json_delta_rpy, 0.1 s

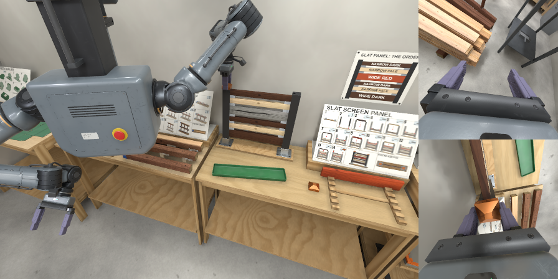R 447 -457 399, 0 0 -100, -92 38 0, 46. L -190 273 131, -78 22 -59, 11 97 22, 94. Base. Camera -662 -333 840, 81 -1 -58, -4 -100 -4

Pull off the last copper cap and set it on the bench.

{"right": {"position": {"x": -0.1, "y": 0.0, "z": 1.4}, "grip": 0.40}}
